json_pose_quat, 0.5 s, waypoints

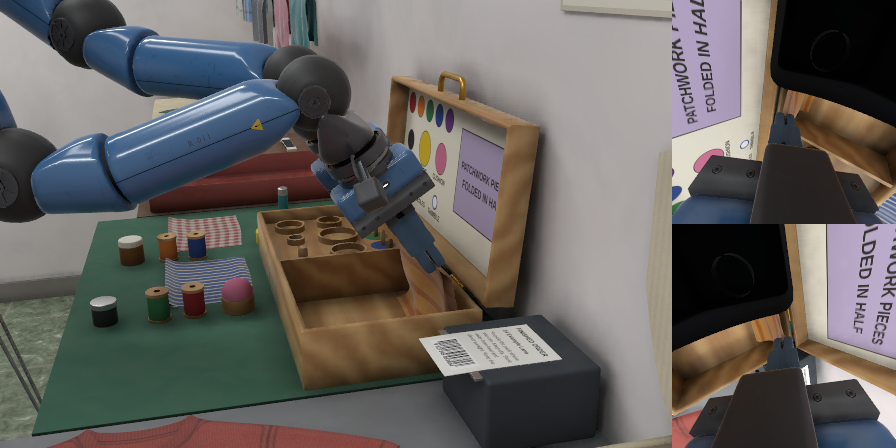R 692 -305 879, 54 0 -84, 84 0 54, 2. L 691 -179 880, 54 0 -84, -84 0 -54, 2. Base. Camera 453 -1056 1177, 17 94 -31, 98 -19 -3
{"right": {"position": [0.692, -0.305, 0.879], "rotation": [0.199, 0.678, 0.679, 0.199], "gripper": 0.002}, "left": {"position": [0.691, -0.179, 0.880], "rotation": [0.199, -0.680, 0.677, -0.200], "gripper": 0.002}, "base": [0.000, 0.000, 0.000]}

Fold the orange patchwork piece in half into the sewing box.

{"right": {"position": [0.662, -0.305, 0.845], "rotation": [0.170, 0.686, 0.687, 0.169], "gripper": 0.001}, "left": {"position": [0.661, -0.179, 0.845], "rotation": [0.169, -0.688, 0.685, -0.168], "gripper": 0.001}}
